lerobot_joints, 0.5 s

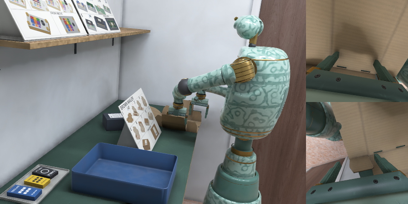R joints 13 37 -30 118 82 -128 -12, 346 -243 872, 2 1 -100, 99 13 2, 100. L joints 69 -4 -103 62 96 -82 13, 434 -51 835, 0 0 -100, -99 -13 0, 104. Torso joints 407. Base. Camera -123 1699 1499, 37 -89 -27, -91 -41 8
{"right_j1.pos": 13.2, "right_j2.pos": 36.7, "right_j3.pos": -29.7, "right_j4.pos": 117.5, "right_j5.pos": 82.3, "right_j6.pos": -127.5, "right_j7.pos": -12.0, "right_grip.pos": 91, "left_j1.pos": 69.3, "left_j2.pos": -3.8, "left_j3.pos": -102.6, "left_j4.pos": 61.7, "left_j5.pos": 95.8, "left_j6.pos": -82.4, "left_j7.pos": 12.6, "left_grip.pos": 95, "t1.pos": 407.4, "forward.pos": 0.0, "left.pos": 0.0, "turn_left.pos": 0.0}

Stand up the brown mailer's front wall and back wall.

{"right_j1.pos": 2.4, "right_j2.pos": 34.1, "right_j3.pos": -31.9, "right_j4.pos": 126.9, "right_j5.pos": 55.0, "right_j6.pos": -110.5, "right_j7.pos": -18.5, "right_grip.pos": 80, "left_j1.pos": 68.6, "left_j2.pos": -4.1, "left_j3.pos": -102.8, "left_j4.pos": 60.7, "left_j5.pos": 95.3, "left_j6.pos": -81.9, "left_j7.pos": 12.1, "left_grip.pos": 95, "t1.pos": 406.9, "forward.pos": 0.0, "left.pos": -0.1, "turn_left.pos": 0.0}
